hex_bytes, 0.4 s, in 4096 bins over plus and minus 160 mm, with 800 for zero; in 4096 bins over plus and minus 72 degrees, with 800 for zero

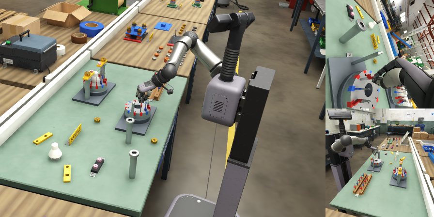R -5 862 1508, -15 97 17, -95 -10 -29, 0, tips 13 33 104, 14 46 106, 6 37 61, -9 34 54. Base. Camera 1000, 6 51 86, 99 -11 0

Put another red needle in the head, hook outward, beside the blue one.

8447DB93B800800800FF5800800800800800800800800800800800800800800800
